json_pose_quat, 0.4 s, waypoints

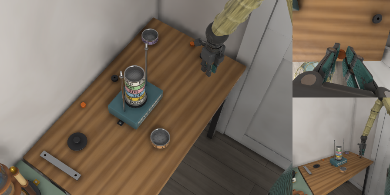R 488 -546 142, 0 -1 -100, -56 -83 1, 18. Camera 444 425 1458, 16 -49 -86, -95 -32 0
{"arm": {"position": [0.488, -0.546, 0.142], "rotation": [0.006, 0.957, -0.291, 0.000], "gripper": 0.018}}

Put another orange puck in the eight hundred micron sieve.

{"arm": {"position": [0.572, -0.460, 0.226], "rotation": [0.004, 0.979, -0.206, 0.001], "gripper": 0.011}}
